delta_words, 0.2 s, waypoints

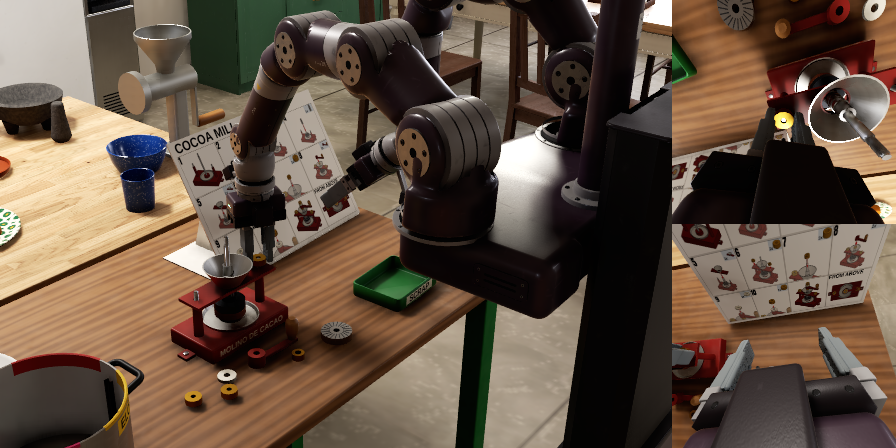R 20 746 1606, -57 70 42, 60 1 80, 94. L -137 800 1446, 0 100 0, -92 0 -39, 26. Base. Camera 1786, 0 45 89, 100 0 0

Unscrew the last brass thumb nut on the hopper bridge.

R right 0 L right 0 cw 13 open 15 B500500500
